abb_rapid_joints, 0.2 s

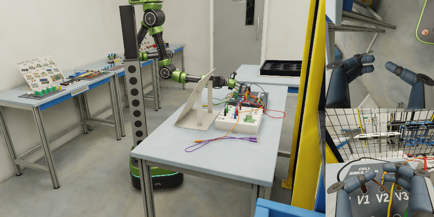R joints 30 6 82 75 -39 17, 664 -487 975, 82 -52 -22, -53 -85 4, 14, tips 0 -16 129, 12 14 130, -12 14 130. L joints -1 -43 135 0 -99 1, 258 219 896, 55 0 -84, -84 1 -55, 21, tips 0 20 130, 12 -18 131, -12 -18 131. Torso joints 704. Base. Camera 46 -2091 1505, 2 93 -36, 100 -5 -7
T_ROB_R: MoveAbsJ [29.9,6.1,81.8,75.1,-39.1,16.7], vmax, fine, tool0;
T_ROB_R: g_MoveTo 13.7;
T_ROB_R: Set_thumb [0.0,-16.4,129.0];
T_ROB_R: Set_index [11.5,14.4,130.2];
T_ROB_R: Set_middle [-11.5,14.3,130.0];
T_ROB_L: MoveAbsJ [-0.9,-43.4,135.3,-0.2,-98.5,0.6], vmax, fine, tool0;
T_ROB_L: g_MoveTo 20.8;
T_ROB_L: Set_thumb [0.0,19.6,129.6];
T_ROB_L: Set_index [11.5,-18.4,130.9];
T_ROB_L: Set_middle [-11.5,-18.4,130.6];
Set_torso [704.4];
Set_base [0.0,0.0,0.0];

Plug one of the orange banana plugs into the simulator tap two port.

T_ROB_R: MoveAbsJ [29.2,6.9,89.7,57.1,-43.5,43.1], vmax, fine, tool0;
T_ROB_R: g_MoveTo 19.9;
T_ROB_R: Set_thumb [0.0,-18.4,129.2];
T_ROB_R: Set_index [11.5,17.9,131.1];
T_ROB_R: Set_middle [-11.5,18.4,130.4];
T_ROB_L: Set_thumb [0.0,19.5,129.6];
T_ROB_L: Set_index [11.5,-18.8,131.0];
T_ROB_L: Set_middle [-11.5,-18.5,131.0];
Set_base [0.0,0.1,0.0];
